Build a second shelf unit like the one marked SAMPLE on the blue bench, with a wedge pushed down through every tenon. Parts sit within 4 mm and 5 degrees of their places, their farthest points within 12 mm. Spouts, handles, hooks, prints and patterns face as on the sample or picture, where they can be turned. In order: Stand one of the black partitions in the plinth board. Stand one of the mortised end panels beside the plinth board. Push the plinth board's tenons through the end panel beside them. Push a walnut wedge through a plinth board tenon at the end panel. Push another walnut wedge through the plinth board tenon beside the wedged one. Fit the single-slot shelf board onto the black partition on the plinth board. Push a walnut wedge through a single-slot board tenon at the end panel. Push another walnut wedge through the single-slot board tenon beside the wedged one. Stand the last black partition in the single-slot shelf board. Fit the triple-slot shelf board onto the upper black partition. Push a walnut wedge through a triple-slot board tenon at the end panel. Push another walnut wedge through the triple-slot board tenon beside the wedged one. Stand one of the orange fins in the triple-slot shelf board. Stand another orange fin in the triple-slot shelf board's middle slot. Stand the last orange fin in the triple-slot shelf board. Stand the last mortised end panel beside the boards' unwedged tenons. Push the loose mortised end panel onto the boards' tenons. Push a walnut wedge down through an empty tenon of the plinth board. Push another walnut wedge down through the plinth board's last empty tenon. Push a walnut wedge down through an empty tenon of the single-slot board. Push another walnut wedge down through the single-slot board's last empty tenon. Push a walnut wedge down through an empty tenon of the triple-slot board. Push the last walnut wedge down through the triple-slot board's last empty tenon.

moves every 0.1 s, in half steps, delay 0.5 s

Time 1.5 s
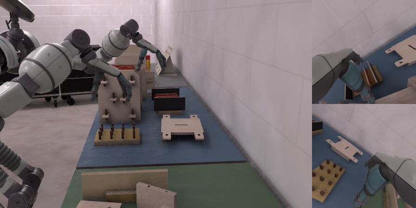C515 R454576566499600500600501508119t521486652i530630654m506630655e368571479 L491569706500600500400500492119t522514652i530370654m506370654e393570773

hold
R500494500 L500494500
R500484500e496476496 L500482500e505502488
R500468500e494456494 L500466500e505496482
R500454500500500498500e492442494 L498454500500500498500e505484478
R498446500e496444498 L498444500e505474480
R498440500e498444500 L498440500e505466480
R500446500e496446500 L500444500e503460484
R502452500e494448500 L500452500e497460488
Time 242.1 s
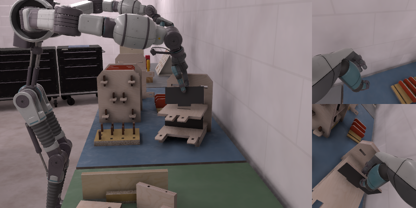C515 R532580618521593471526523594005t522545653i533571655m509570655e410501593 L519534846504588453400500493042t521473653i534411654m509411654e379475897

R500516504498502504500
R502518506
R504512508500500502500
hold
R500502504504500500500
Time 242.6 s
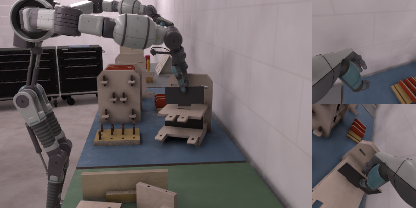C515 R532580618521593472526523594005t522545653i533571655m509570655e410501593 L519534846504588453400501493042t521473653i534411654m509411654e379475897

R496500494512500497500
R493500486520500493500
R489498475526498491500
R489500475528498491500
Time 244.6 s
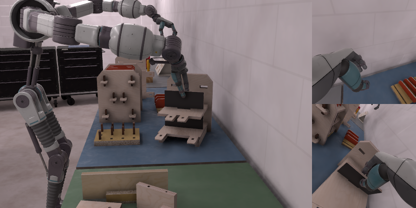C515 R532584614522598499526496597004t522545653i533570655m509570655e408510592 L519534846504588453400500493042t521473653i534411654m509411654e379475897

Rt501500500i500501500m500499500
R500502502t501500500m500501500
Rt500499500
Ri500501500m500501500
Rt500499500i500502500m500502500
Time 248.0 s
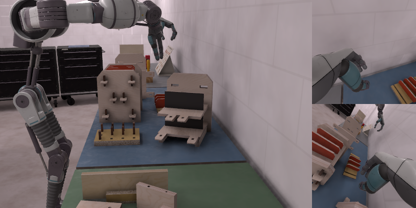C515 R501547669515599499515499599025t521535654i533581655m509581655e398494585 L519534846504588453400500493042t521473653i534411654m509411654e379475897

R451514606502494502500e542490534
R453516604502496504500
R453520604502496504500
R451524604502496502500e552496547
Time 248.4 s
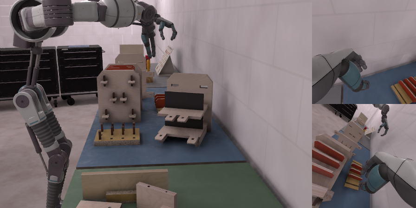C515 R490547691512599499513499599025t521535654i533581655m509581655e403492588 L519534846504588453400500493042t521473653i534411654m509411654e380475897

R453522604502496502500e553492551
R453520604502496502500e555492557
R453522606500496502500e557496563
R453522604500496502500e557496569
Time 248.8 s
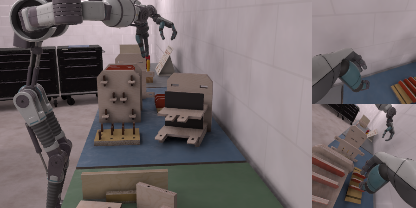C515 R480549712511599499510500600025t521535654i533581655m509581655e411490594 L519534846504588453400501493042t521473653i534411654m509411654e379474897

R453524604502494504500e556496573
R451530602502494504500
R453528604502494502500
R455526604500494502500e554504589
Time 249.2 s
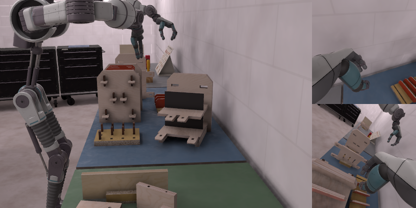C515 R471554733509600500508500600025t521535654i533581655m509581655e422489605 L519534846504588453400500493042t521473653i534411654m509411654e380475897

R455530602500494504500e551506593
R455536600500494504500e547512595
R455540600502492506500e543522594
R461542588502490506500e536526588
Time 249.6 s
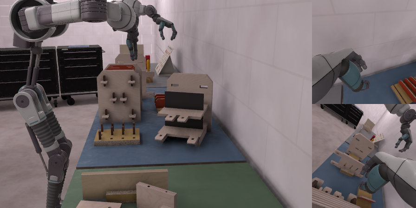C515 R461559754506600499504500600025t521535654i533581655m509581655e434488620 L519535846504588453400500493042t521473653i534411654m509411654e380475897

R468548568502490506500
R480548545502492506500
R491538522
R498524504
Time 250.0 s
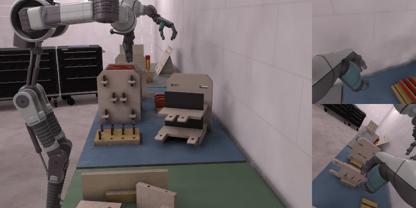C515 R452566775504600499500501600025t521535654i533581655m509581655e445490639 L519535846504588453400500493042t521473653i534411654m509411654e380475897

R498510498500498500500
hold
R500500500
hold
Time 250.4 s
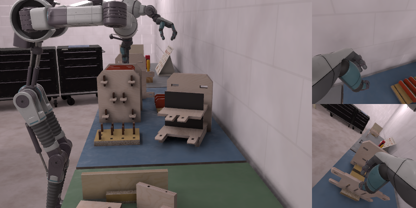C515 R445576791499600499493501600025t521535654i533581655m509581655e451497655 L519535846504588453400500493042t521473653i534411654m509411654e379475897

R502504500
R500522500
R500544500e500520504
R500560500e502528506
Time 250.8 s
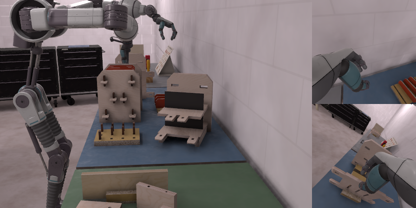C515 R445578791499600499492500600025t521535654i533581655m509581655e452498655 L519534846504588453400501493042t521473653i534411654m509411654e379475897

R502562500e500532506
R498568500e500540506
R498564500e500538506
R500564500e500538506
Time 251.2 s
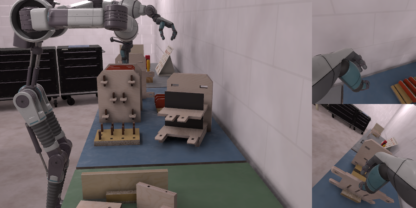C515 R445579791499600499492500600025t521535654i533581655m509581655e452499655 L519534846504588453400501493042t521473653i534411654m509411654e379475897

R500564498e500538506
R500550500e498530506
R500536500e498520504
R500518500
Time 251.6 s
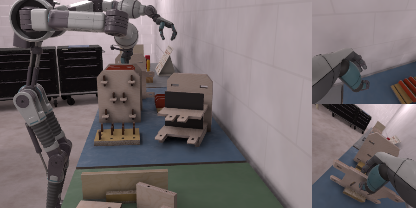C515 R445592791498600499492501600025t521535654i533581655m509581655e452506657 L519534846504588453400500493042t521473653i534411654m509411654e379475897

R498508500
hold
Rt500503500i500498500m500497500
Rt500507500i500494500m500494500
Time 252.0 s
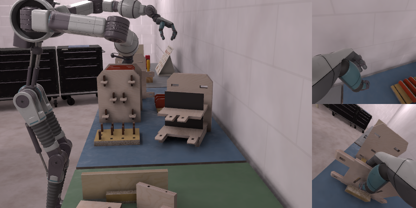C515 R445604791498600499492501600025t521535654i533581655m509581655e452513658 L519534846504588453400501493042t521473653i534411654m509411654e379475897

Rm500494500
Rt500506500i500494500m500494500
Rt500505500i500494500m500494500
Rt500501500i500494500m500494500
